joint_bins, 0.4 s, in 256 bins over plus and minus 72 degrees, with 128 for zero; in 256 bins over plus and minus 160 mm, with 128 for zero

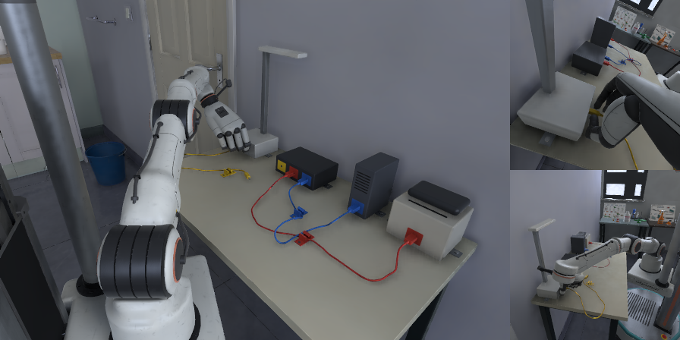R joints -75 63 32 -86 139 94, 388 621 19, 26 7 -96, 32 -95 2, 6, tips 24 47 154, 25 87 157, 9 62 104, -14 57 93, -31 57 81. Torso joints 329. Base. Camera 117 -435 530, 26 84 -48, 96 -29 2

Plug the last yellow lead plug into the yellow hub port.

128 121 136 128 131 127 16 128 126 129 128 129 128 128 128 128 128 128 129 128 128 130 128 128 128 128
